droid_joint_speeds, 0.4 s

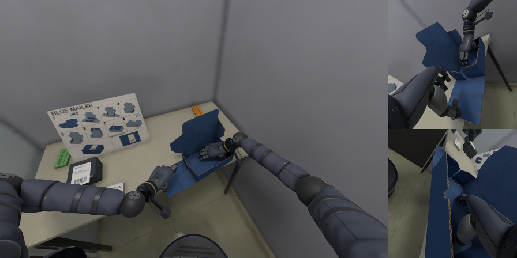R joints 44 24 -62 64 86 -55 -80, 558 -81 6, 18 3 -98, -9 100 1, 96, tips 15 -26 115, 21 120 116, 4 121 117, -13 121 113, -28 116 94. L joints 49 55 -106 129 -26 -58 94, 392 118 92, 33 -14 -93, -86 37 -36, 31, tips 16 -15 108, 16 -79 108, 6 -44 74, -10 -40 66, -21 -39 60. Torso joints 773. Base. Camera 128 5 704, 69 4 -73, 5 -100 0

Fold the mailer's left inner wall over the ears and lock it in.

[0.00, 0.00, 0.00, 0.01, 0.00, 0.00, 0.01, 0.00, 0.004, 0.002, 0.003, 0.000, 0.000, 0.000, 0.000, 0.000, 0.000, 0.000, 0.000, 0.000, 0.000, 0.000, 0.000, -0.26, 0.21, -0.08, -0.42, -0.99, 0.68, 0.58, 0.67, 0.000, 0.000, 0.000, 0.000, 0.000, 0.000, 0.000, 0.000, 0.000, 0.000, 0.000, 0.000, 0.000, 0.000, 0.000, -0.003, 0.000, 0.000, 0.000]
